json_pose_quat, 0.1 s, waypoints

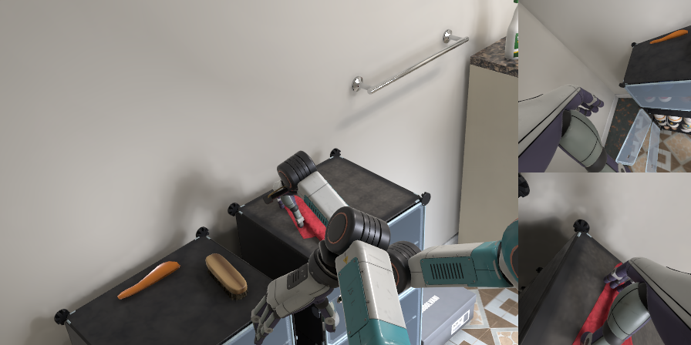R 556 -661 16, -16 -7 -99, 45 -89 -1, 83, tips 15 -2 122, 21 96 121, 4 97 123, -13 97 120, -28 96 101. L 520 -33 248, 0 0 -100, -100 0 0, 93, tips 15 10 122, 21 -103 119, 4 -105 123, -13 -106 119, -28 -102 98. Camera 446 761 1057, 11 -84 -54, -99 -6 -10
{"right": {"position": [0.556, -0.661, 0.016], "rotation": [0.014, 0.969, 0.231, -0.084], "gripper": 0.083, "thumb": [0.015, -0.002, 0.122], "index": [0.021, 0.096, 0.121], "middle": [0.004, 0.097, 0.123], "ring": [-0.013, 0.097, 0.120], "little": [-0.028, 0.096, 0.101]}, "left": {"position": [0.520, -0.033, 0.248], "rotation": [0.000, 0.707, -0.707, 0.000], "gripper": 0.093, "thumb": [0.015, 0.010, 0.122], "index": [0.021, -0.103, 0.119], "middle": [0.004, -0.105, 0.123], "ring": [-0.013, -0.106, 0.119], "little": [-0.028, -0.102, 0.098]}}

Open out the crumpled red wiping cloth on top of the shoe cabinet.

{"right": {"position": [0.555, -0.661, 0.017], "gripper": 0.084, "little": [-0.028, 0.097, 0.101]}, "left": {"position": [0.519, -0.033, 0.248]}}
